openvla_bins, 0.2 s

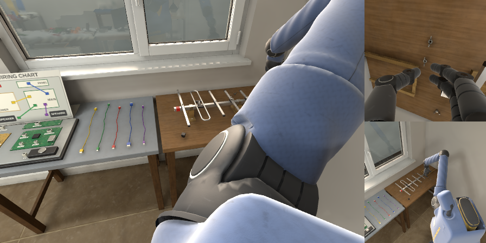R 500 -122 1026, 20 63 75, -93 36 -6, 21, tips 0 -23 176, 15 21 178, -15 21 178. Base. Head -63 40. Camera 653, 0 -76 -64

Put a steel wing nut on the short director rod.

132 137 137 123 128 130 36 128 128 128 128 128 128 128 128 128 128 128 128 128 128
